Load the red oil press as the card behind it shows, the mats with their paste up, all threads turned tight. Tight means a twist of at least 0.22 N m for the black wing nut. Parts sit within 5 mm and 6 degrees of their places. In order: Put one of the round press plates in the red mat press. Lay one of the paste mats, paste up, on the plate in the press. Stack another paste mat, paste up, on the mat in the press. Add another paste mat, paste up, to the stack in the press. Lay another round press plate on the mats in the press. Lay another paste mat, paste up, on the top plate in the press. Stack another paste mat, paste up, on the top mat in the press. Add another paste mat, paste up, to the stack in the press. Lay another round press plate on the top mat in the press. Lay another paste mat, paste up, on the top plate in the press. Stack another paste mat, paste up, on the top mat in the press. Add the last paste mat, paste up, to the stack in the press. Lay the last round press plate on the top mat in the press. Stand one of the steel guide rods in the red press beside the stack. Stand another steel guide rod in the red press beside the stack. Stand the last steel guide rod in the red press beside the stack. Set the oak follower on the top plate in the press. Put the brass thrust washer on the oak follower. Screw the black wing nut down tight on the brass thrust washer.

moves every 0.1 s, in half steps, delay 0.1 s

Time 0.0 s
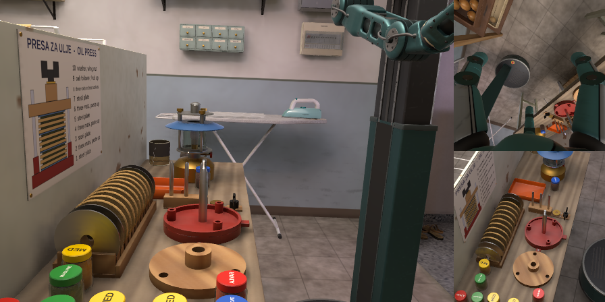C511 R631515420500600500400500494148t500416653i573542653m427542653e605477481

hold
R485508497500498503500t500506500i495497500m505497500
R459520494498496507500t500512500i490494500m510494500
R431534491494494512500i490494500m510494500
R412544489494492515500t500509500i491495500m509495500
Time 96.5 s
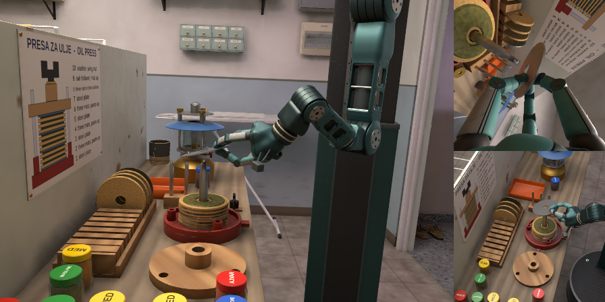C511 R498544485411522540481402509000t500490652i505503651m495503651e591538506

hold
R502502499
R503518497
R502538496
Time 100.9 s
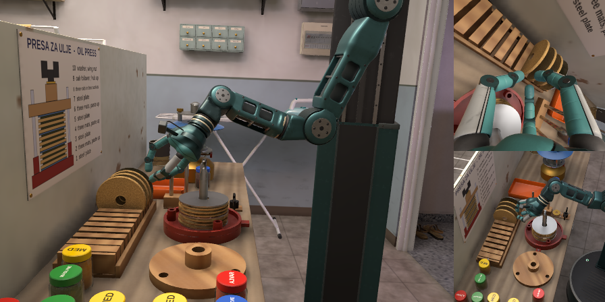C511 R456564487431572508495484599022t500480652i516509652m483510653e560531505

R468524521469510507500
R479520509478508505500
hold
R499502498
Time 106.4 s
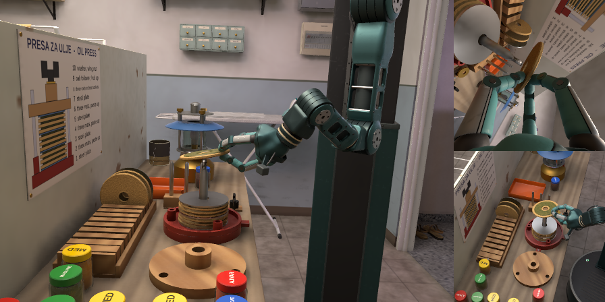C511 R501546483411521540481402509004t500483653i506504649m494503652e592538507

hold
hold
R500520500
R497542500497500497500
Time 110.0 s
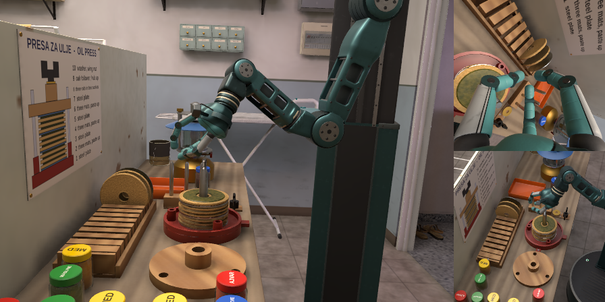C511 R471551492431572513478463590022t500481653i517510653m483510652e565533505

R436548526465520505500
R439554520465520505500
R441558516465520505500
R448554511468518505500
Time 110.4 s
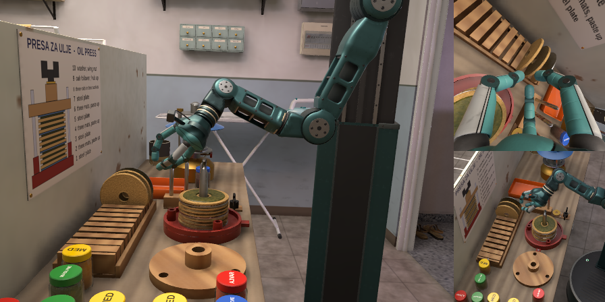C511 R458561496431572505492486599022t500481653i517510653m483510652e560532508

R457546507472516507500
R472532500481510505500
hold
R499504498
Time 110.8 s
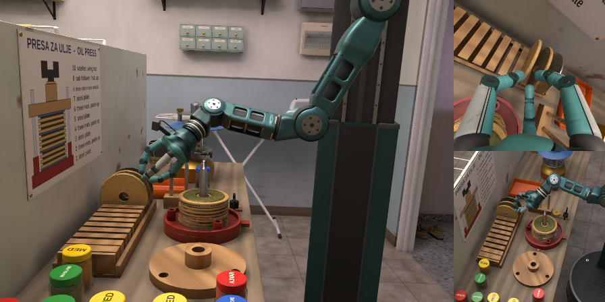C511 R451568497429571500501500600022t500481653i517510653m483510652e558530510

hold
hold
R494508499
R484518500t500501500i499500500
R476524502t500506500i495497500m504498500
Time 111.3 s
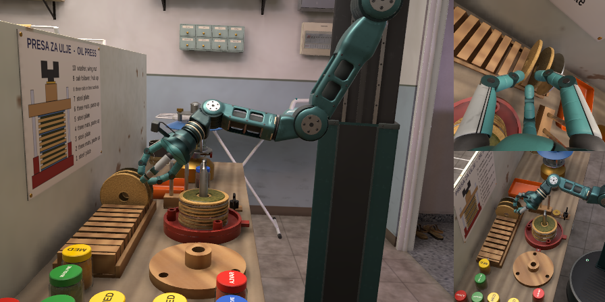C511 R450570497429571500500500600022t500481653i517510653m483510652e556530510

R473524501
R480520501t500506500i495497500m504497500
Rt500500499i495497500m505497500
Rt500500499i494497499m500500499
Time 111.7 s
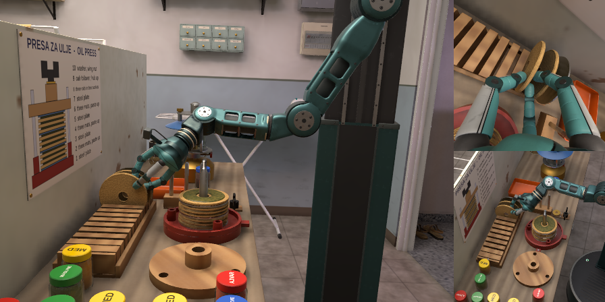C511 R446573497429570500500500600013t500485654i513507653m487507653e552528510

Rt500506497i495497497m504498498
Rt500514495i490494493m510494494
Rt500519491i485491489m516490490
Rt500519491i483490489m516490490
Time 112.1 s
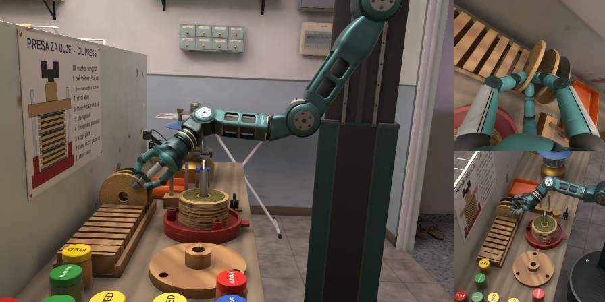C511 R446573497429571500500500600007t500485653i509505651m491505651e552528510

R500486500t500518491i485490490m514491491
R500464500i487491491m512492492
R500444500503500500500i488492492m511492493
R500434500506498501500i488491492m510492493
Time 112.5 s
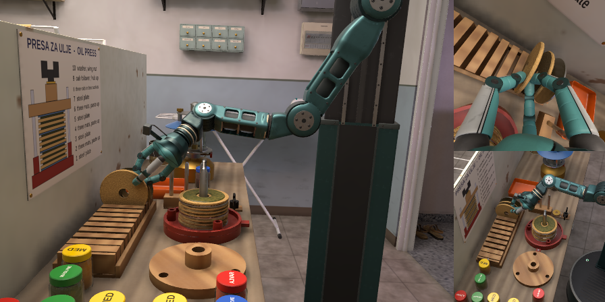C511 R446566497429571500500499600005t500485653i508504651m492504650e552528510

R503438495514496502500t500519490i489491492m510492493
R510450490525492503500i489491492m510492493
R521464481534490504500i489491492m509491493
R530470473537488504500i490490492m509491493
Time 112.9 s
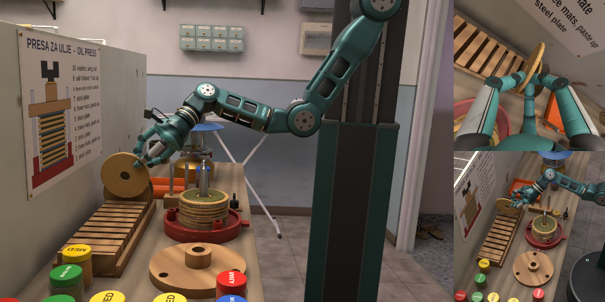C511 R448557495428569508495484599005t500484654i507504651m492504650e553528508

R540474470537488504500i490490492m509491493
R546476471537490504500i490490492m508490493
R550478476537490504500i490489492m508490493
R552480479537490504500i491489492m508490493
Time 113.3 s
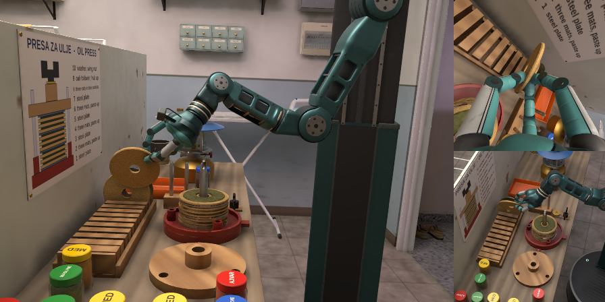C511 R456551490425563519488459590005t500484654i507504651m492504650e559531503

R555484482537490504500t500520489i491489492m507489493
R555486482537492504500i491489492m507489493
R554488485537492504500i492489493m507489494
R556490486537490504500i492488493m507489494
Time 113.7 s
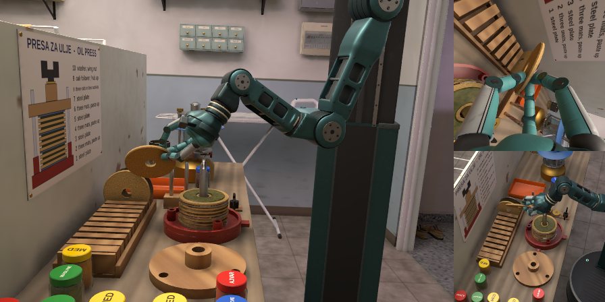C511 R468548487422554530484436576005t500484653i507504651m492504650e567534500

R557492488537490504500i492488493m506489494
R557492488537490504500i493488493m506489494
R557492491537490504500i493488493m506489494
R555494492537492504500i493488493m506489494
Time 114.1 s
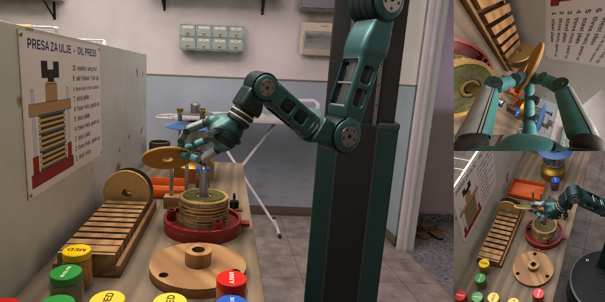C511 R481546485417542537481417552005t500485653i507504651m492504650e577536499

R556496493537492504500t500521489i493488494m505489495
R559498494537490504500i494488494m505489495
R557500495537490504500i494488494m505489495
R559502497538490503500t500521488i494488494m505488495
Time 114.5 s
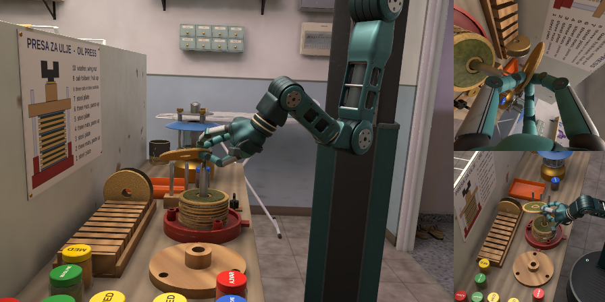C511 R491545484414531540481407531005t500485653i507504651m492504650e586538502

R554504497535490502500i494488494m504488495
R547506498530490502500i495488494m504488495
R533506499520494502500i495487494m504488495
Ri495487494m504488495
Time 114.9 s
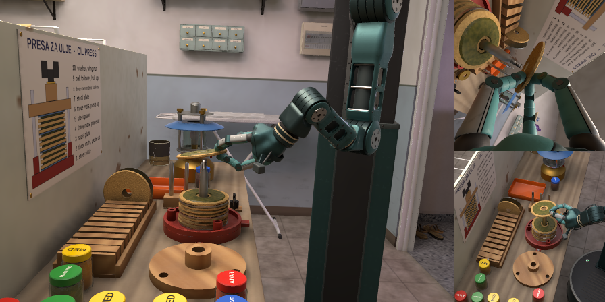C511 R501546483411521540481402509005t500485653i508504651m492504650e592538507

R503500500503500500500i495487494m504488495
Ri495487494m504488495
Ri495487494m504488495
R500514500i495488494m504488495
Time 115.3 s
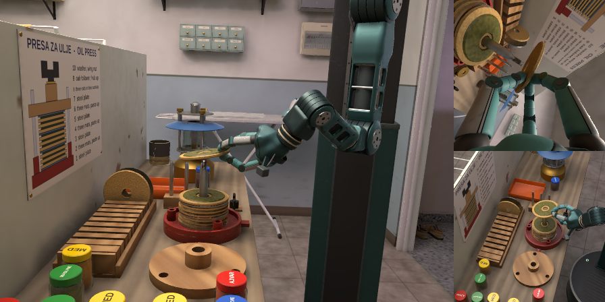C511 R501546483411520540481402508005t500485653i507504651m492504650e592538507

R500532503499500498500t500522488i495488494m504488495
R500548503498500494500i495488494m504488495
R498554501495500491500i495488494m504488495
R497556500494500489500i495488494m504488495
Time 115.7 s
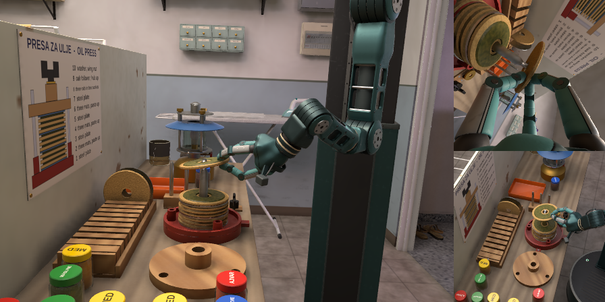C511 R501555484412524540478403510005t500485653i508504651m492504650e593538508

R498556501494500487500t500521489i494490495m505491496
R498548501496500488500t500510495i497495498m502495498
R498538501494500489500t500499500i500500501m499500500
R496528501493500485500i501501500
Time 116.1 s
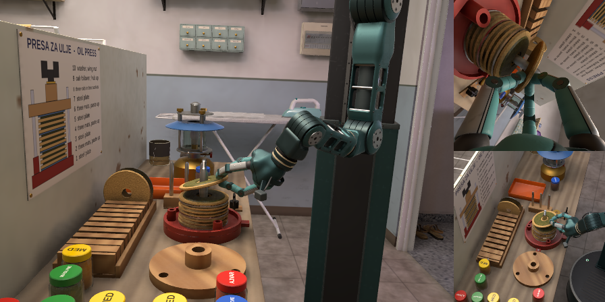C511 R500565484414533539470406513007t500483654i508505651m492505650e593538508

R494516502491500479500t500499500i502501500m498501500
R496508501492500481500t500499499i503501499m498501500
R497502503494500489500t500498499i504502500m496502500
R498500501t500497499i507504501m494503501
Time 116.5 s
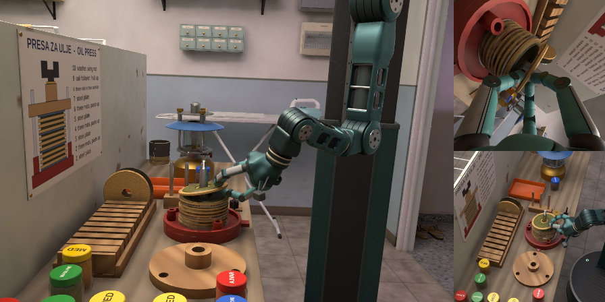C511 R500568484419545537459411518012t500480653i510506650m490506650e591538506

Rt500498499m494503502
Rm495503502
R500502500499500496500t500501499i503502501
R498506501493500485500
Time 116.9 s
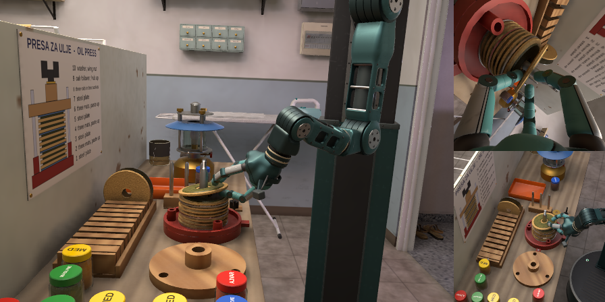C511 R500568484419546537458411519022t500478653i516509652m484509652e591538506

R502508499490500478500t500502499
R518504491492500481500
R533496484494500489500i499499499m501499499
R534480485488504497500t500504498i494497497m506497497
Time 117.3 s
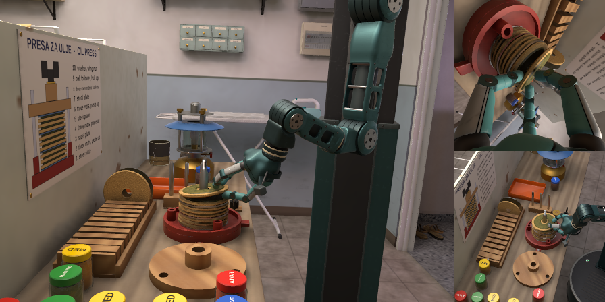C511 R503569482425557534448418524023t500479652i517510652m484509652e589538505

R523470497480508501500t500508497i489494495m511494495
R508466517472514500500t500512495i485491492m515491492
R493470539467516501500t500496502i504502503m495503503
R475472556464518503500t500494504
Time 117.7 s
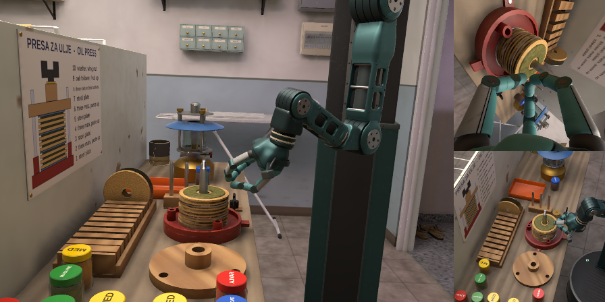C511 R506563485428563529451424543002t500488649i507504648m493504648e591538506

R463474568464520503500t500493504
R451478573467522503500t500498501
R441486573467522503500i502501500
R430494566467520503500
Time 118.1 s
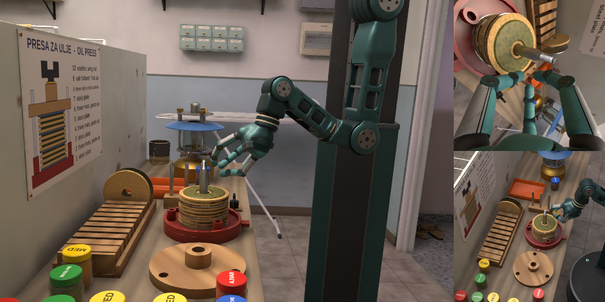C511 R496559499430568522460437567021t500481652i516509653m484509653e588538507

R424498558467520503500
R419500547467520503500
R417504533465522505500
R417508515467520506500
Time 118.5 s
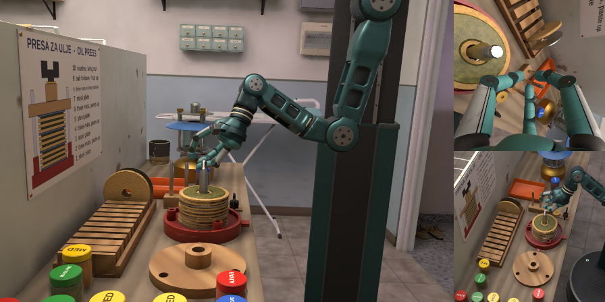C511 R480559509431571515473455585022t500481652i517510652m483510653e575536509

R419512501467520506500
R420514490465518505500
R423518484465518505500
R428522481465520505500
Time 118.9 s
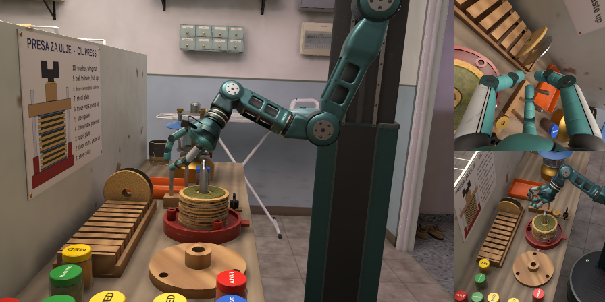C511 R463562508431572507486477596022t500481652i517510652m483510653e564533511

R437526482467520503500
R452528488470518504500
R467528493477514503500
R485518497487508503500
